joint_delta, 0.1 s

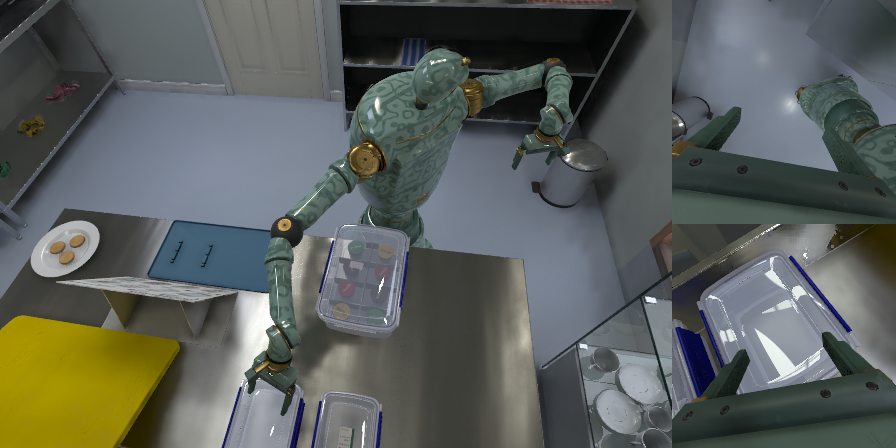R joints 66 84 -63 55 82 -64 -116, 413 -834 104, 24 -56 -79, -92 -39 0, 98. L joints 108 73 -85 133 -120 121 -10, 357 299 178, 0 -1 -100, -49 -87 1, 110. Torso joints 292. Base. Camera 735 -760 1204, -49 30 -82, 61 79 -7

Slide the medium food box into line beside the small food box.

R509516509526504473512501 L500501500500501501499500 B500500500
